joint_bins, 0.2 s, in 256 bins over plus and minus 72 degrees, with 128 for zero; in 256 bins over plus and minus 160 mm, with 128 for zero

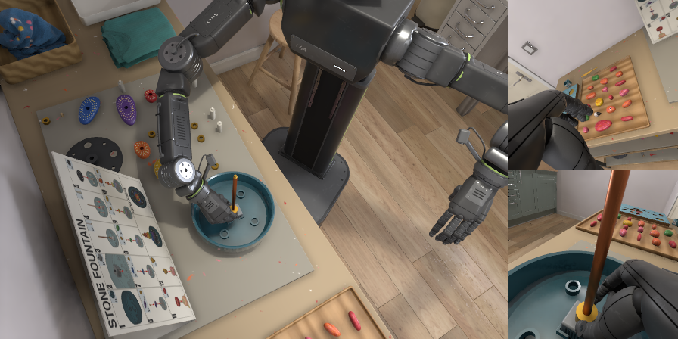R joints 67 20 -86 60 122 -57 -36, 528 6 60, -45 22 -86, 41 91 2, 10, tips 13 23 104, 13 53 105, 5 37 60, -8 34 53, -18 33 48. L joints -59 75 86 126 85 -81 21, 379 425 324, 0 0 -100, -100 0 0, 81, tips 13 10 103, 18 -89 104, 3 -90 105, -11 -90 102, -24 -88 86. Torso joints 741. Base. Camera 884 227 1068, -43 -21 -88, -55 83 7

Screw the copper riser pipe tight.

130 138 121 148 116 153 159 0 127 129 128 127 129 128 128 128 126 128 128 127 129 129 127 128 128 128 128 128 128 128 255 128 128 128 128 128 128 128 128 128 128 128 128 128 128 128 128 128 128 128
